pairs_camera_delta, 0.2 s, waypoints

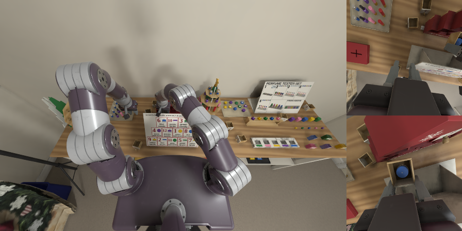R -67 -31 900, 2 39 92, 99 12 -7, 52. L -267 -22 779, 1 39 92, 100 0 -1, 30. Base. Head 0 57. Camera 939, 0 -54 -84

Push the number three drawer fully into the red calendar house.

R: position x=+1 y=+1 z=+3 rotation rx=+3.4 ry=+0.5 rz=-0.3 grip=-10 | L: position x=+0 y=+0 z=+0 | base forward=+0 left=+0 turn_left=+0.0
